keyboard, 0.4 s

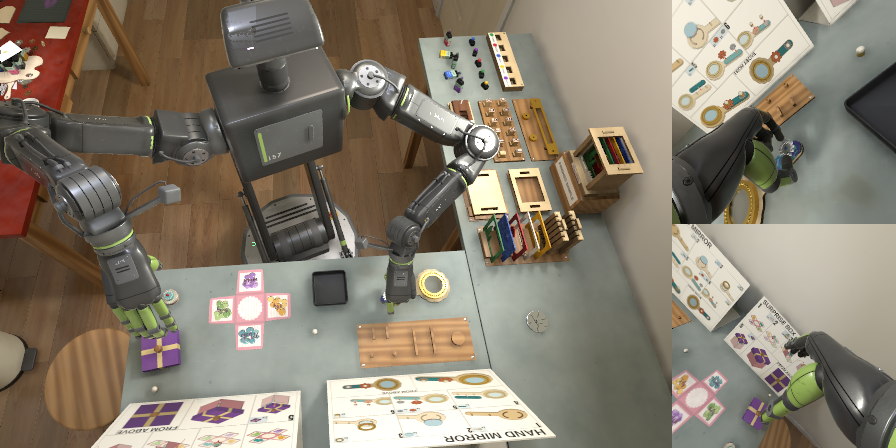R -292 719 204, 0 100 1, 33 1 -94, 96, tips 15 -12 123, 21 106 124, 4 106 125, -13 107 122, -28 104 102. L 157 1117 317, 0 100 0, 1 0 100, 14, tips 18 -27 107, 18 -66 108, 6 -45 63, -10 -42 56, -22 -42 51. Base. Camera 1940, 1 90 43, 100 -1 0

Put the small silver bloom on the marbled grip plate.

L> d1 f5 x14
